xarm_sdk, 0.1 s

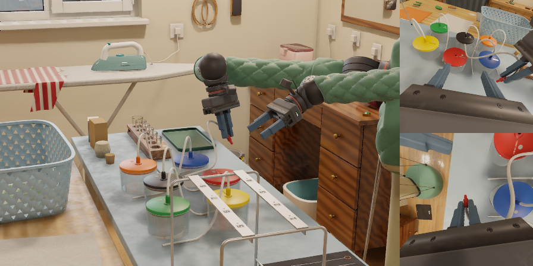R 546 -535 135, 7 28 -96, 92 -38 -5, 11. L 605 -411 177, 66 -57 -50, -66 -75 -2, 72. Camera 2327 248 724, -86 -42 -29, -44 90 0
right.set_servo_cartesian([546.2, -535.1, 135.1, -177.2, -16.2, 66.8])
right.set_gripper_position(82)
left.set_servo_cartesian([605.4, -411.4, 177.2, -177.3, -60.1, -43.9])
left.set_gripper_position(556)

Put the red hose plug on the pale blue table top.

right.set_servo_cartesian([508.2, -552.9, 109.6, -175.6, -23.7, 63.7])
right.set_gripper_position(0)
left.set_servo_cartesian([605.0, -411.3, 177.2, -177.3, -60.1, -43.9])
